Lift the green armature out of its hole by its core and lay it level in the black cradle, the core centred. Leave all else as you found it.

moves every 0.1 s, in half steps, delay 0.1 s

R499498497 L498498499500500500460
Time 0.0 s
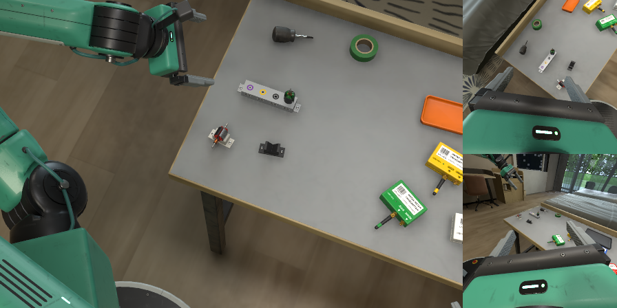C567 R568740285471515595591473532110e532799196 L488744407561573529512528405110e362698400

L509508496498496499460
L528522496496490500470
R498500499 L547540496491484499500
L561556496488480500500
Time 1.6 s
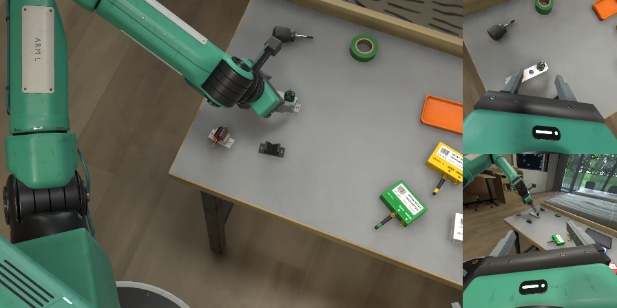C567 R568740286471515595591473532110e532799195 L525786407546582534557501418068e423703425

L507520500
L500508500
L498500499
hold
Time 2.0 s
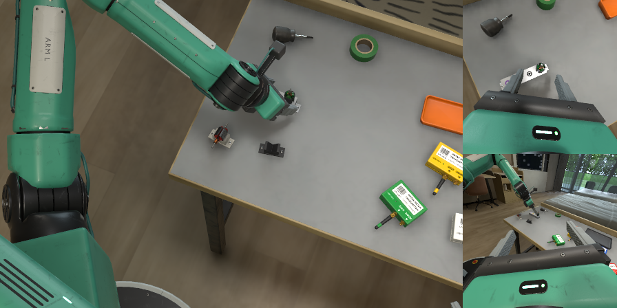C567 R568740285471515595591473532110e532799195 L526789407547582533558500418068e425704426

L499498497
L499498497500498500500
L498498499
L498498499500500500500
hold
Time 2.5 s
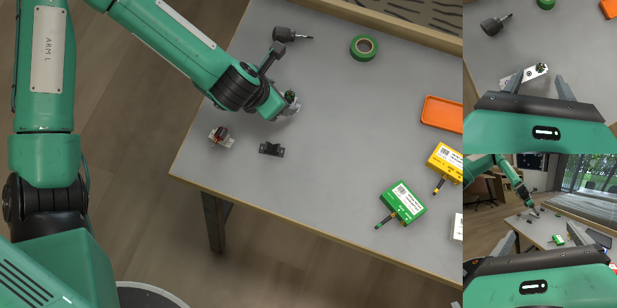C567 R568740286471515594591473532110e532799196 L526790407546582534558500419068e425704426

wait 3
L498494496
hold
L497496498
hold
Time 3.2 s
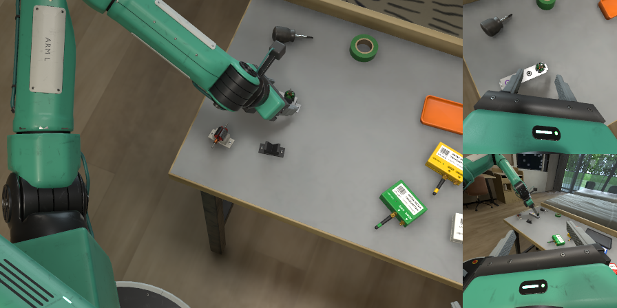C567 R568740286471515594591473532110e532799196 L526789407546582534558500419068e425704426

hold
L505510503500500500475
L512522507
L514526508
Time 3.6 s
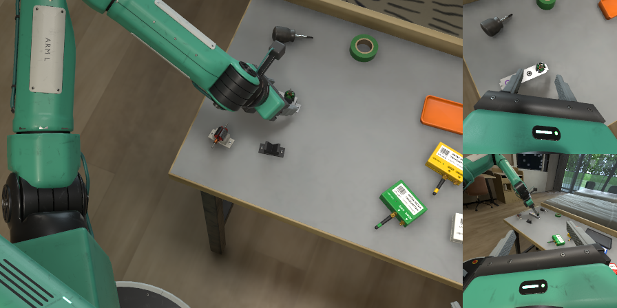C567 R568740285471515595591473532110e532799196 L526791408546582534558500419051e427704426

L512524507
L507518507
L503512502
hold
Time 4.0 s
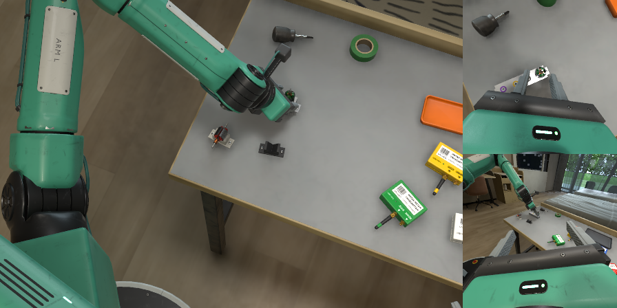C567 R568740286471515594591473532110e532799196 L529796410546582533558500419043e430706426

L500498500
hold
L498498499
hold
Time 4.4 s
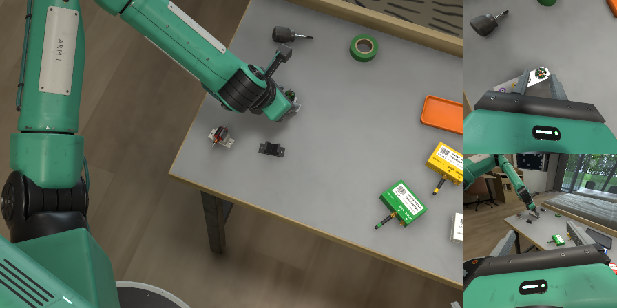C567 R568740285471515595591473532110e532799195 L529797410546582533558500419043e430706426

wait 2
L499498497500500500460
L499498497500500500460
L498496499501500498465
hold
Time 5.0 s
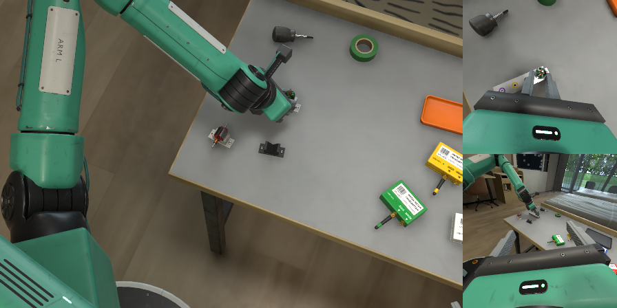C567 R568740286471515594591473532110e532799196 L529797410547582534558500419022e430706426

L498492499500500500500
L498482499
L498472499
L498466499
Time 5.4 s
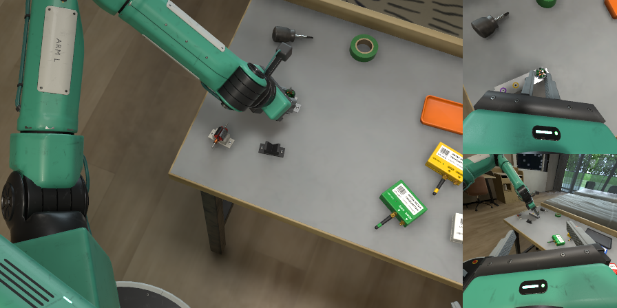C567 R568740285471515594591473532110e532799196 L529794410547582533558500419022e429705426

L498466499505506503500e502474489
L498476496512516510500
L497482493523528517500
L494484491530538524500
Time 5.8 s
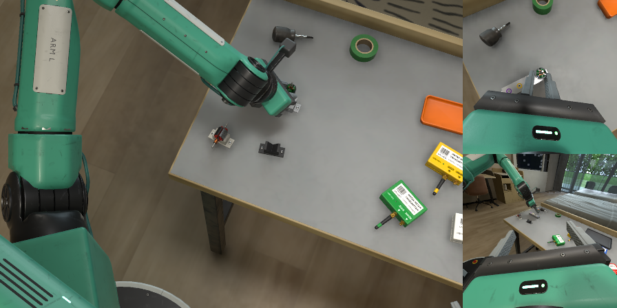C567 R568740286471515594591473532110e532799196 L529789409545582536548511413022e430699423

L492482486534546528500
L489482479535552534500
L486482473536554537500
L484486469538554538500e541460464
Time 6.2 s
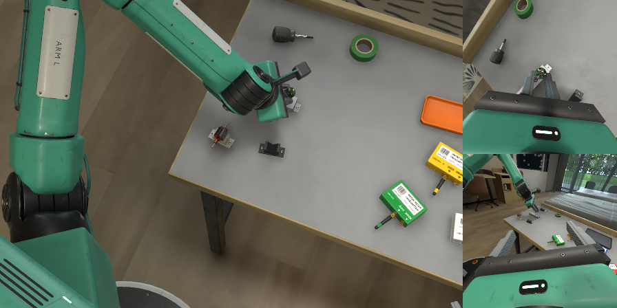C567 R568740286471515594591473532110e532799196 L527786406540582542509542410022e437686415

L485490464538552538500e536488485
L486494463537552539500e535506496
L486496463536552541500e540508497
L485498460535552543500e542520500
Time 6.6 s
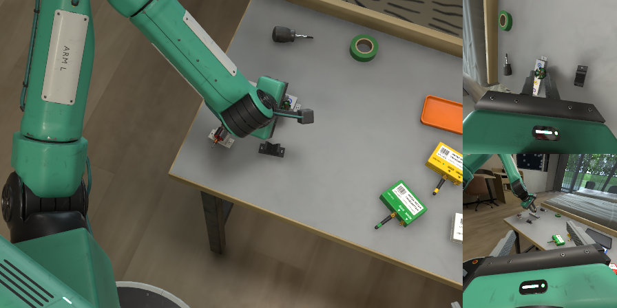C567 R568740286471515594591473532110e532799195 L524785398534580550461560430022e444685413

L486500458535550543500e549522500
L487504461536548544500e557530500
L487508464537546547500e566526492
L488512466536546548500e571526485
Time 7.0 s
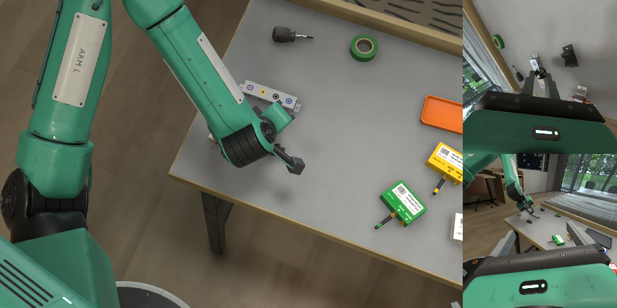C567 R568740285471515595591473532110e532799195 L522786390528575560423555468022e455690412

L491514469536544548500e575526481
L493516474537540549500e582530474
L494518480537536549500e581528468
L497518486532530546500e576520462
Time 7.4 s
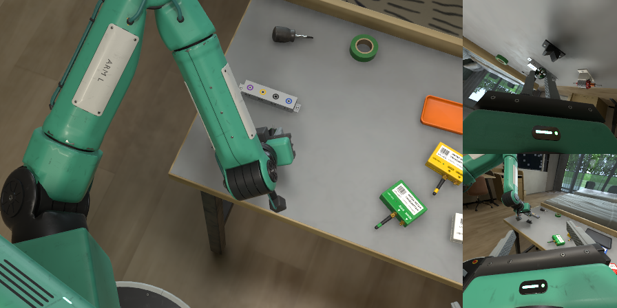C567 R568740285471515595591473532110e532799195 L520790384522565572403526506022e471696407

L498516492526522538500e558526475
L499512494518516528500e540526485
L497510498513510517500e526518488
L498502499506504509500
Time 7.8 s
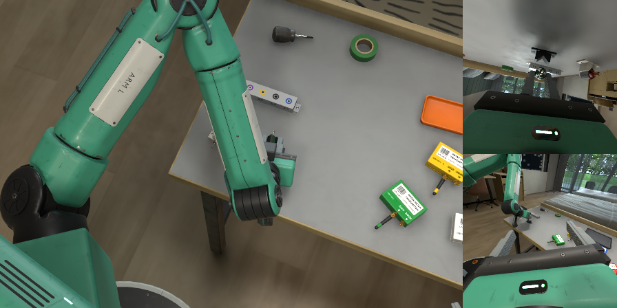C567 R568740285471515595591473532110e532799195 L520793383518558579402502520022e481700403

L498498499502502504500
hold
hold
hold
R498498499
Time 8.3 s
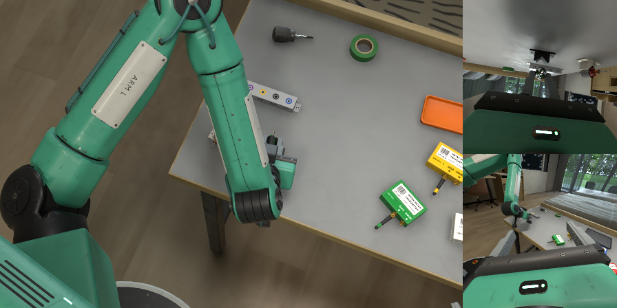C567 R568740285471515595591473532110e532799195 L520793383517558580402500521022e481700402

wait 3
L500508500
L502516501503498499500
L502518501
L500516500
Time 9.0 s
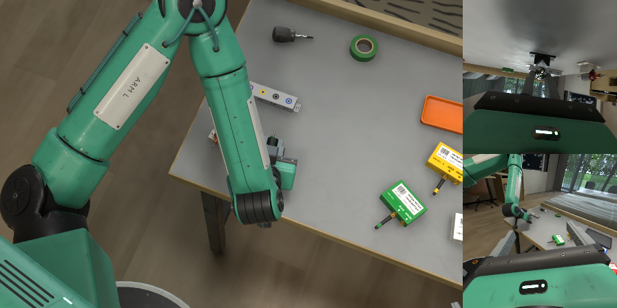C567 R569740285471515595591473532110e532799195 L521796384517557581402500520022e483702401

L498510499
L498506499e504512505
hold
hold
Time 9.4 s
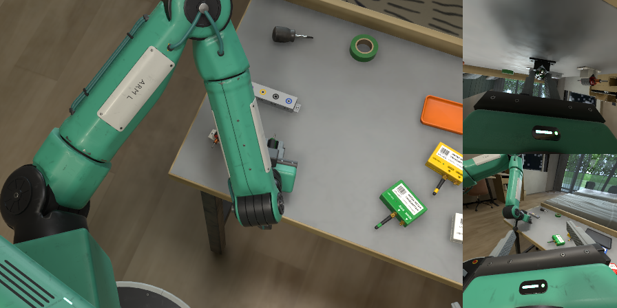C567 R568740285471515595591473532110e532799195 L521798384517557581402500520022e484704402

hold
hold
L498500499500500500533
hold
hold
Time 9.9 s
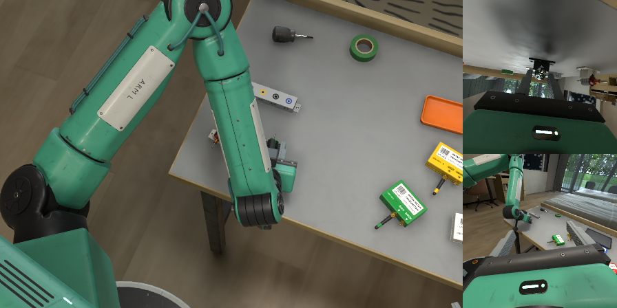C567 R568740285471515595591473532110e532799195 L521798384517557581402500520055e484704402

hold
L498494499
L499480497500502500500
L499464494500504500500
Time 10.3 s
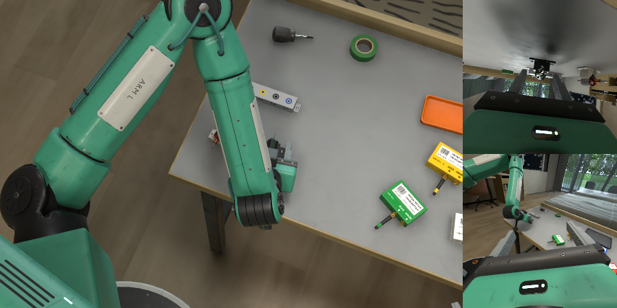C567 R569740285471515595591473532110e532799195 L521796383517557580402500521055e484703402

L496438481500512500500
L495418466498520499500e463450498
L495416455498526499500e462450497
L495432455500526500500e471458494
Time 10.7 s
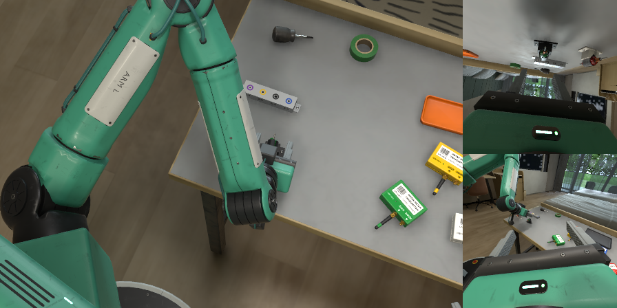C567 R568740285471515595591473532110e532799195 L520781377528558577406500534055e476692402

L497460470500518500500
hold
L498498499
hold
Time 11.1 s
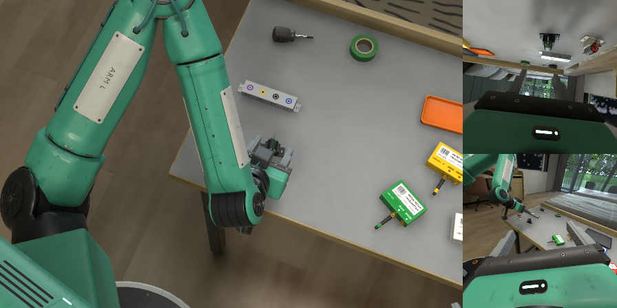C567 R569740285471515595591473532110e532799195 L520777373534558574409500541055e474689401

hold
hold
hold
hold
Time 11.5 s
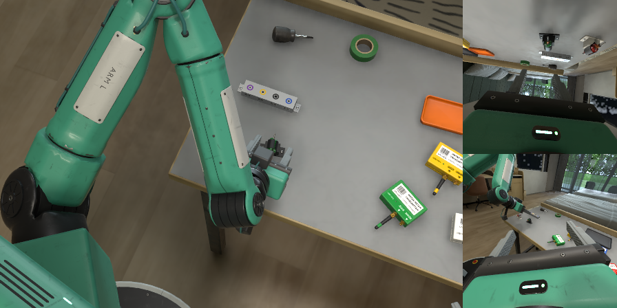C567 R568740285471515595591473532110e532799195 L520776373534557575409500541055e474689401

hold
hold
hold
